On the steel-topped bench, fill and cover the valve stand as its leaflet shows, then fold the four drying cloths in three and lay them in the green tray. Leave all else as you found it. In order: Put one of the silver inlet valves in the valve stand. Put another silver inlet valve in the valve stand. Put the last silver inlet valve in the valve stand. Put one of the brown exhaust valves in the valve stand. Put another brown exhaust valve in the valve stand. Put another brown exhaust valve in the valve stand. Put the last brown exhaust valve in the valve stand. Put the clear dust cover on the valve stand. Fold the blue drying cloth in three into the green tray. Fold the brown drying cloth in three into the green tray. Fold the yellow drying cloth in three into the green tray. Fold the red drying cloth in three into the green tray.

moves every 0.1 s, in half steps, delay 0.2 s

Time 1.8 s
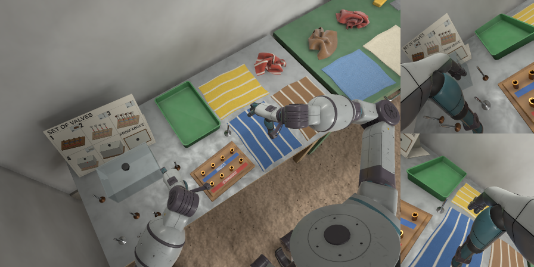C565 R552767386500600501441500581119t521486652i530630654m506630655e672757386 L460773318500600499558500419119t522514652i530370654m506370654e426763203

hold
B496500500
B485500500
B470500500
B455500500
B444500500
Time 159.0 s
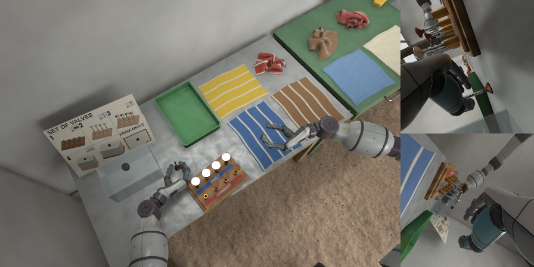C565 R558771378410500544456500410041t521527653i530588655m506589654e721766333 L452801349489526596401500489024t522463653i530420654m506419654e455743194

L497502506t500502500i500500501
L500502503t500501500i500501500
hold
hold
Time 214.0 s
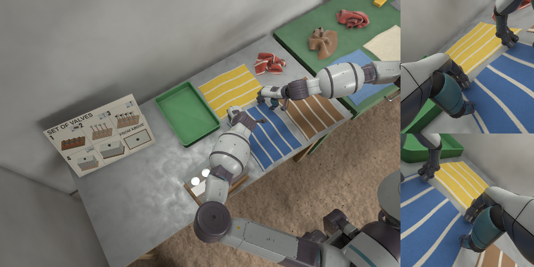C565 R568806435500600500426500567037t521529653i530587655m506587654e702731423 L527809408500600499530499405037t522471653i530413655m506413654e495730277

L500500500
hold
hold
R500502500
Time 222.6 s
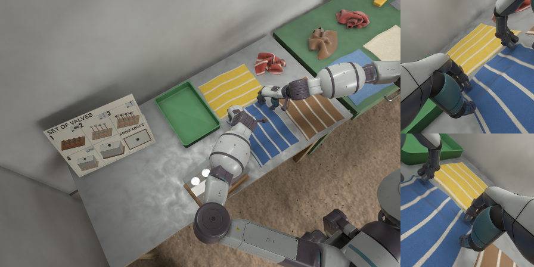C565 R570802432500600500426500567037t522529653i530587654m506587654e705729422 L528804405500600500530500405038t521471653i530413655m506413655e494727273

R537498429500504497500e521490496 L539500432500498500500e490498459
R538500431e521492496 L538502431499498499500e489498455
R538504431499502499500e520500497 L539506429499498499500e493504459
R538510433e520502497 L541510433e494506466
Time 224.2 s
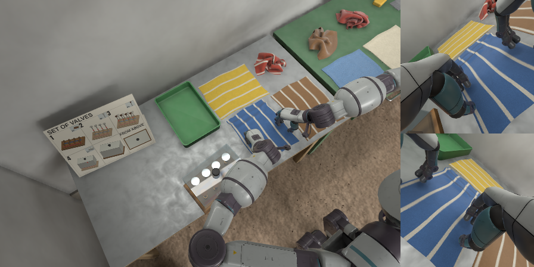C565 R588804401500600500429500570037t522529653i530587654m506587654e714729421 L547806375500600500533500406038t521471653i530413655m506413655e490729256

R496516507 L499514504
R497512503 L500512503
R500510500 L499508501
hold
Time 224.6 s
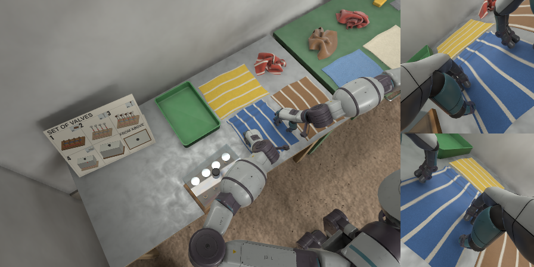C565 R587807403501600500429501570037t522529653i530587654m506587654e713731421 L546809376500600500533500406038t521471653i530413655m506413655e490731257

L500502500
hold
hold
hold
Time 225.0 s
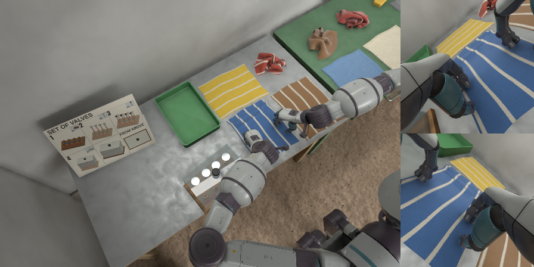C565 R587808403500600500429500570037t522529653i530587654m506587654e713731421 L546810376500600500533500406038t521471653i530413655m506413655e490731257

hold
R500504500 L500504500
R500506500 L500506500
R500508500 L500508500
R500508500 L500506500
R500508500 L500508500
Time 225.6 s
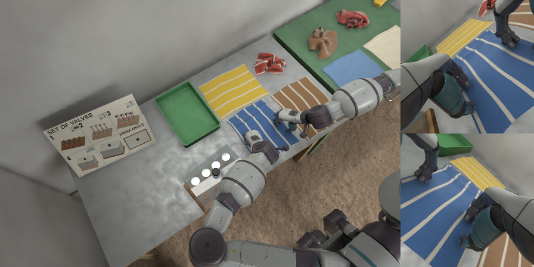C565 R587809403500600500429500570037t522529653i530587654m506587654e713732421 L546811376500600500533500406038t521471653i530413655m506413655e490732257

R500508500 L500508500
R500506500 L500508500
R500506500t500504500i500497500m500497500 Lt500497500i500505500m500504500
Rt500505500i500496500m500495500 Lt500496500i500506500m500505500
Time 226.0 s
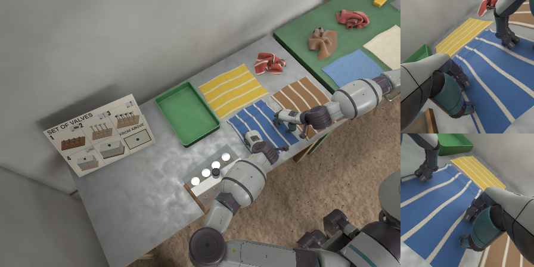C565 R587810403500600500429500570037t522529653i530587654m506587654e713733422 L546811376500600500533500406037t521471653i530413655m506413655e490732257

R500506500t500505500i500496500 Li500506500m500505500
Rt500506500i500496500m500495500 Lt500496500i500506500m500505500
R499508501i500496500m500495500 Lt500496500i500506500m500505500
Rt500506499i500496500 Li500506500m500505500
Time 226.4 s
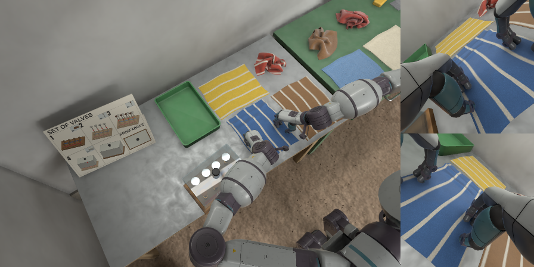C565 R587810402500600500429500570029t521532654i530583654m506582654e713733422 L546811376500600500533500406028t521468653i530419655m506419654e490732257

Rt500507499i500496500m500495500 Lt501496500i500507500m500505500
R500506503i500496500m500495500 Lt501496500i500507500m500505500
Rt500505500i500496500 Lt500496500i500507499m500505500
Rt500504500i500496500m500495500 Lt500495500i500507499m500505500
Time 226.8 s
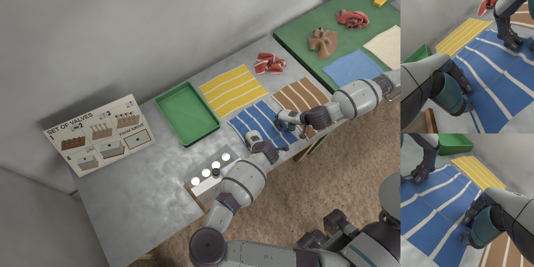C565 R587810402500600500429500570018t521538653i530578654m506576654e713733422 L546811376500600500533500406018t521464653i530427655m506425655e490732257

R500508500t500504500i500496500m500495500 L497506500t500495500i500507499m500505500
Rt500504500i500496500 Lt500495500i500505500m500505500
Rt500505500i500496500m500495500 Lt500495500i500505500m500505500
R500506503t500505500i500496500m500495500 L499508501t500495500i500505500m500505500
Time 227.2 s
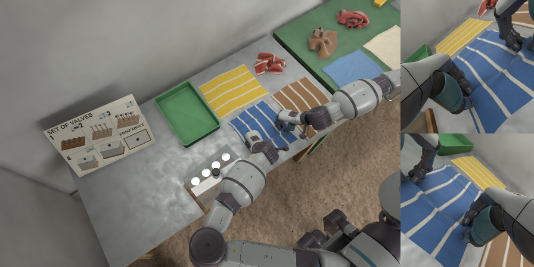C565 R587810402500600500429500570010t521541653i530573654m506570654e713733422 L546811376500600500533500406005t521459653i530435655m506431655e490732257

Rt500506499i500496500m500495500 Lt500495500m500505500
R499508504t500507499i500496500m500495500 Lt500495500m500506500
Rt500507499i500495500m500495500 Lt501494499i500504499m500502499
Ri500495500m500496500 Lt502483495i499511496m500505497
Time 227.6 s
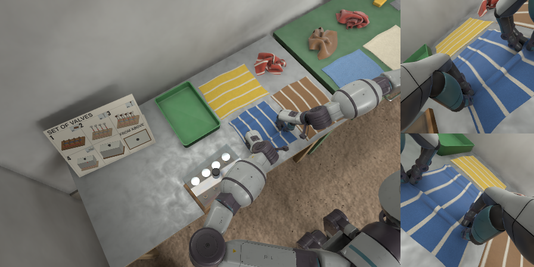C565 R587810402500600500429501570001t521545653i530568654m506565654e713733422 L546811376500600500533500406000t521456654i530439655m506437655e490732257

Rt500502500i500495500m500499500 L500508500t503472489i499518492m501508495
Rt500502499i500494499 Lt504469487i498521490m501509495
R501508501t501515496i499492497m500495498
Rt502526491i499486493m501491496 L497506500i501521491m500506497
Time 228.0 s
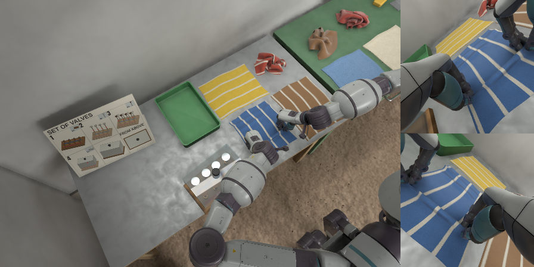C565 R587810403500600500429500570000t521544654i530565655m506563655e713733422 L546811376500600500533500406000t519454653i527438654m506441653e490732257

Rt504534486i499481490m501488494
R501506501i499481491 L497508500
Li498517492
hold
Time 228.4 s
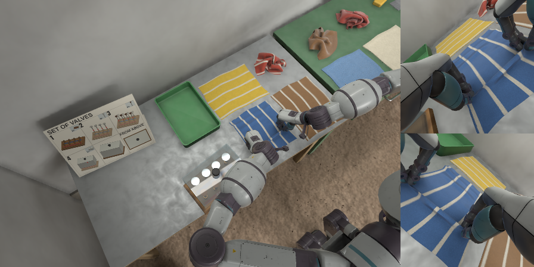C565 R586810402500600500429500570000t519546654i525565654m505563655e713733422 L546811376500600501533500406000t520452653i530442653m506441653e490732257

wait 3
R500496503 L497498500
R499486504 L496486501
R496470507 L494472506
R496456507 L493456507
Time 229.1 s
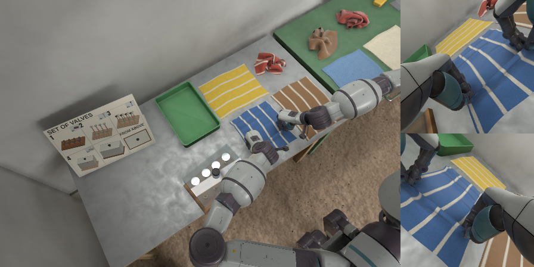C565 R586809403500600500429500570000t520546654i526566655m505562655e713732422 L546811376500600500533500406000t519452653i530441654m506441653e490732257

R493440510e506466497 L494442508
R493430513e504460496 L493432510
R490426516501500501500e503462494 L492428514e501478499
R489426517e503466494 L490428516e504462499
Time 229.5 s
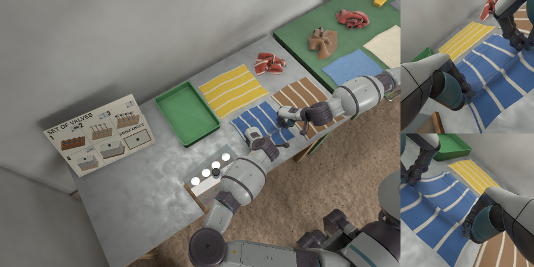C565 R585800404500600500429500570000t519546654i526566655m505562654e713727421 L545802378500600500533500406000t519452653i530441654m506441653e491727256

R487428521503498503500e503470494 L490430516501498501500e507456501
R487428524e503470494 L489426517503498503500e508456503
R487430524503498503500e503472494 L490430518504498501500e507472504
R484430524503498503500e503472494 L489430520504498501500e506472503
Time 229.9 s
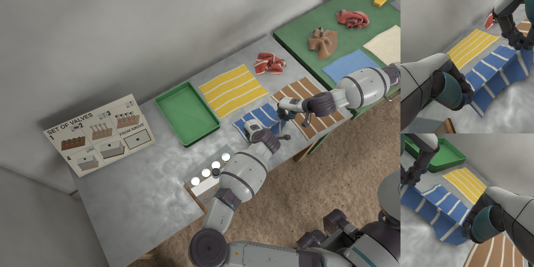C565 R583785408499600501428498569000t519546654i526566655m505562655e714721420 L543787381500600501534501406000t519452653i530442653m506441653e492720256

R486432525503496503500e503474494 L489432520504498501500e507472504
R486430528503498503500e503476494 L490430521503498503500e507468507
R486432534504498504500e501478496 L493434521503496503500e510470513
R486436540504496504500e503482494 L496434524504494501500e510468516
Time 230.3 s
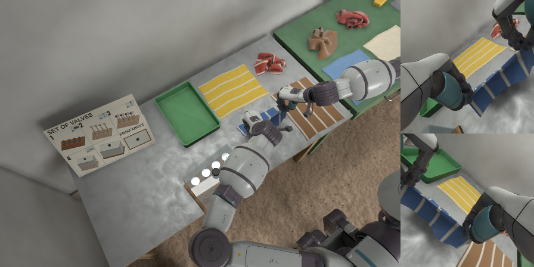C565 R580771413497600503427496568000t520546654i526566655m505562655e714715419 L541773385499600504535504406000t519452653i530442653m506441653e493714257

R487440550504490504500e510488496 L501438530506490503500
R487444558504484507500e516496496 L506442534507486504500
R489446565504480507500 L511448537507482504500
R487450569506478508500 L513450538507480504500
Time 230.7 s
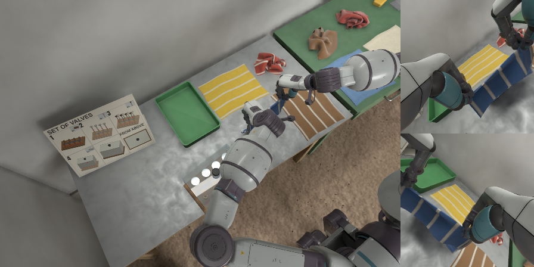C565 R577758421494600505424492564000t520546654i526566655m505562655e716712418 L540760390497600507540508409000t519452653i529442653m506441653e496708262

R485452572506478508500 L516452541507480504500
R486460574506480508500 L518456544507480504500
R485466578503480508500e497508503 L520464548506480506500e531462559
R485474581501482507500e490510504 L521472552506482506500
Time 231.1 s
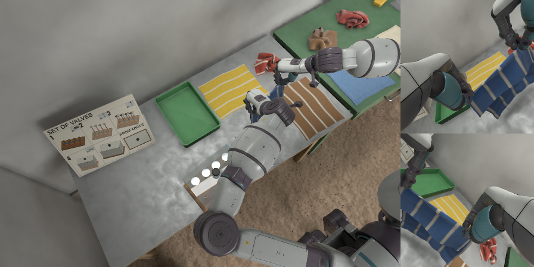C565 R574748435488599507416486552000t520546654i526566655m505562655e717714418 L543750398493599511552513415000t519452652i529442653m506441653e500702272

R486480582503482506500e483510506 L523480557504484504500
R483490582503484506500e479516507 L523488559504484504500
R482496583503484506500 L524494561504484504500
R483500582501484504500 L526498562503484503500
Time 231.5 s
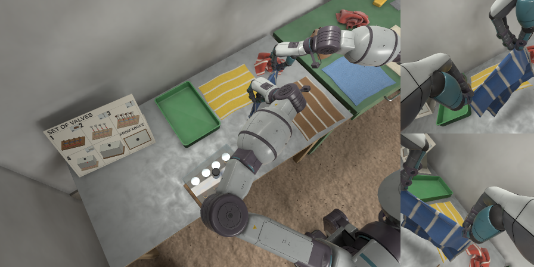C565 R571742451483598507410482540000t520546654i526566655m505562655e713716419 L547744409489599513561517423000t519452652i529442653m506440653e507696285

R483500582501484504500 L526498565503484503500t507474489
R482500578501486504500 L526500565503484503500e548490573
R485500572501488504500 L523500559504486504500e548488565
R486498562501488504500 L521498552504488504500t505482493i500508495m501501498e545488556
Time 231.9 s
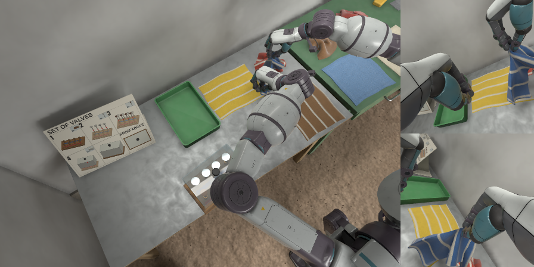C565 R567742468480598505407479529000t520546654i526566655m505562654e704721421 L552744422486598514569520431000t518450652i530442653m506441653e515694300

R489500551503490503500 L517498542503490503500
R489498540503492503500 L516498535503492503500t505481493i499509495
R492500528 L510500527501494501500t504485494i499507496m500502499
R494498523501496501500 L509500520501496501500t502493497i499503498m499500500
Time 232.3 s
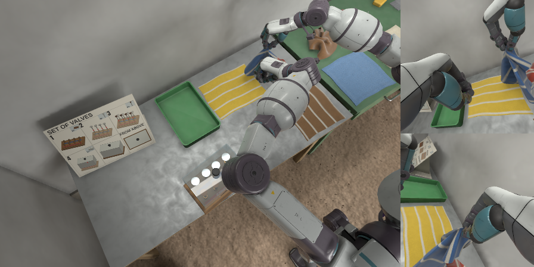C565 R564741480478597504405477521000t520546654i526566655m505562654e696724422 L555743432483598514575522437000t519449651i531440653m506439653e523693310

R497500511 L504500510t502501500i500499500m499498501
Lt501503501i500498501m499497502
R500500500 L500500500
Lt501502500m500499501
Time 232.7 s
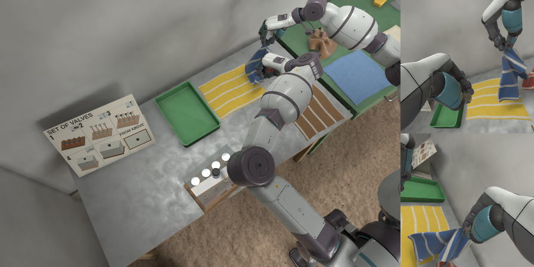C565 R563741483477597504405476519000t520546654i526566655m505562654e693725422 L557744436482597514576523439000t519449651i531437654m506438653e525693313

Lt502496498i500503499m500501499
Lt503485494i500510496m501505497
Lt504476489i499516492m501509495
Lt503482493i499512494m501506497
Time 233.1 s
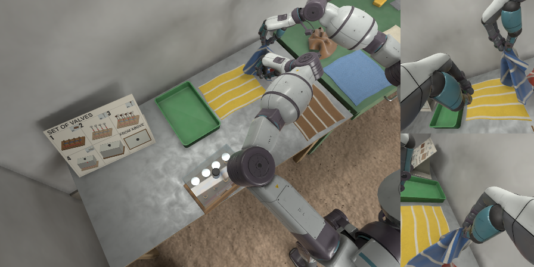C565 R563741483477597505405476519000t520546654i526566655m505562654e693725422 L557744436482597514576523439000t520450651i531437654m505436654e525693313

Lt502491497i498506497m500503499
Lt501499500i497499500m500500501
Lt500506502i498496502m500498501
hold
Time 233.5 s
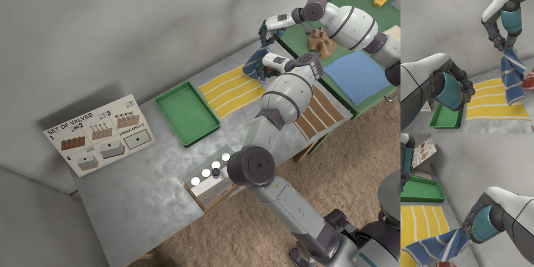C565 R563741483477597505405476519000t520546654i526566655m505562654e693725422 L557744436482597514576523439000t520447650i533439653m506438653e525693313

hold
hold
Lt501490496i499508496m500504498
Lt503479491i499515493m500507496
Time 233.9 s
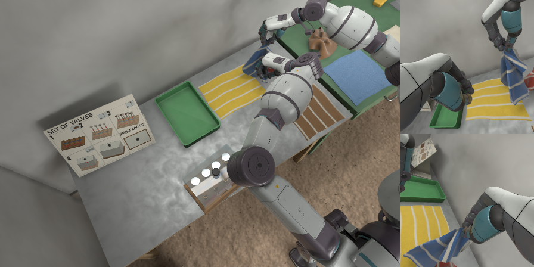C565 R563741483477597505405476519000t520546654i526566655m505562654e693725422 L557744436482597514576523439000t520452652i532435655m506436654e525693313

Lt504475490i498517492m501508496
Lt503482493i498511495m501505497
Lt502491497i497505498m501502499
Lt501500500i496499500m500501500
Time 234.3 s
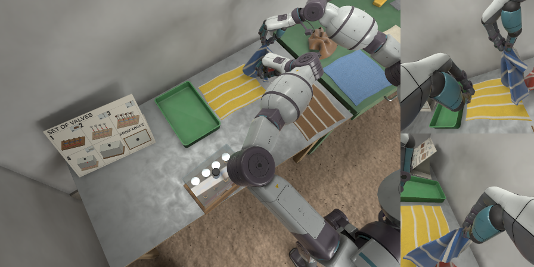C565 R563741483477597505405476519000t520546654i526566655m505562654e693725422 L557744436482597514576523439000t520445649i535441653m506438653e525693313

Lt500507502i498496502m499499501
Lm499498501
Lt500506501i500498501
Lm500499500
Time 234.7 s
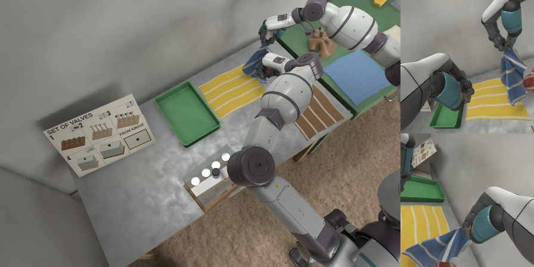C565 R563741483477597505405476519000t520546654i526566655m505562654e693725422 L557744436482597514576523439000t519448650i532436654m505437654e525693313

Lt501493498i500505498m501503499
Lt503481494i499512495m501507497
Lt504474490i498517492m501509496
Lt503482493i498512494m500506497
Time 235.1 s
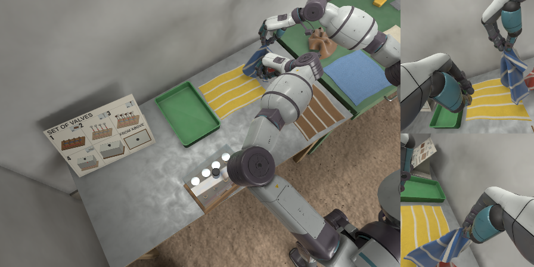C565 R563741483477597505405476519000t520546654i526566655m505562654e693725422 L557744436482597514576523439000t520450651i532437654m506437654e525693313

Lt502492496i497506497m500503498
Lt501501500i496498501m500500499
Lt501508502i498495502m500498501
Lt501507502
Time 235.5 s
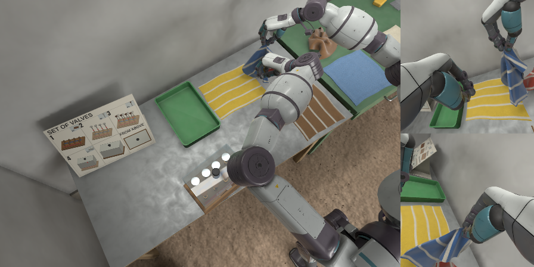C565 R563741483477597505405476519000t520546654i526566655m505562654e693725422 L557744436482597514576523439000t519445649i533440653m505438653e525693313

hold
hold
Lt501493498i499505498m501503499
Lt503482494i499512495m501506497
